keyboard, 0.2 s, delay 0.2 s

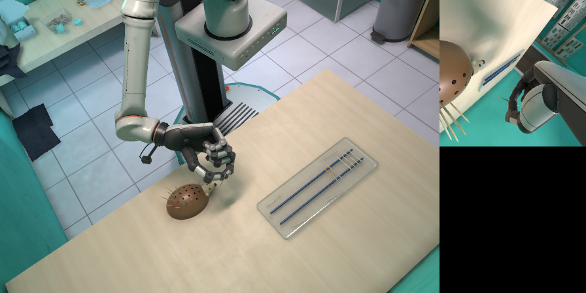R -77 825 442, 57 9 -82, 78 27 57, 0, tips 24 58 155, 27 73 157, 9 62 101, -14 57 90, -30 56 81. Base. Camera 954, -9 83 55, 99 11 0

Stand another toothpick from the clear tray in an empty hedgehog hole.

> a12 r2 s2 e8 l2
